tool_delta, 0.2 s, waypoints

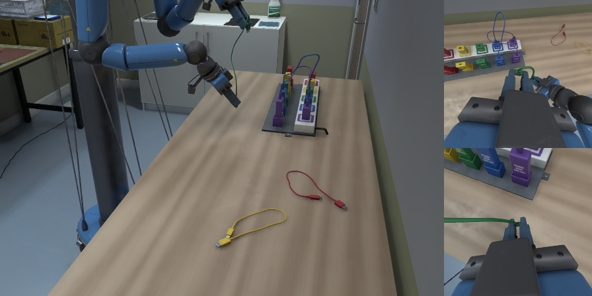R 46 525 1308, 58 80 17, 31 -1 -95, 12. L 79 286 1415, 54 76 -38, -57 0 -82, 16. Base. Camera 1478, 0 48 88, 100 0 0

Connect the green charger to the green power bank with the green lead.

R527515481492500511488 L504455514504501494484 B500500500
